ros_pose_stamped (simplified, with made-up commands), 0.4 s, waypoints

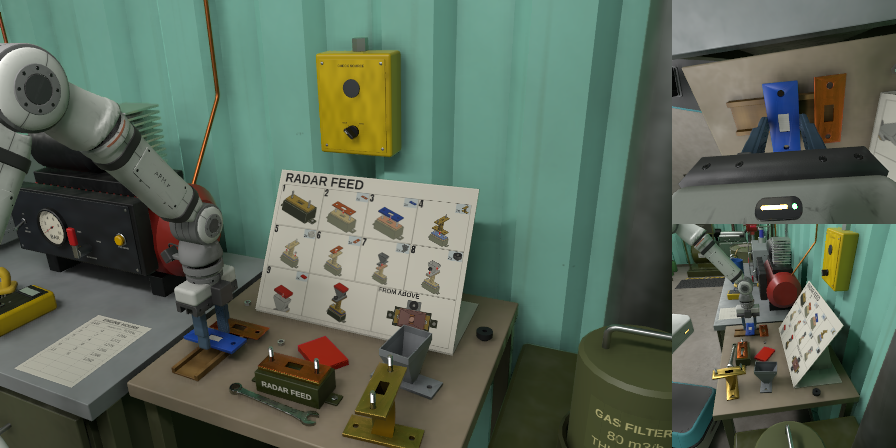R 526 139 39, 1 1 -100, 96 27 1, 43. Camera 68 -677 612, 64 67 -38, 71 -71 -5
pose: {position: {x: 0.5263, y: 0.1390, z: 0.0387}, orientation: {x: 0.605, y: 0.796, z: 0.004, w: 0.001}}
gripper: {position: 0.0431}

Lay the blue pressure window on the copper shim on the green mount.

pose: {position: {x: 0.5335, y: 0.0905, z: 0.0996}, orientation: {x: 0.601, y: 0.799, z: 0.005, w: 0.001}}
gripper: {position: 0.0321}
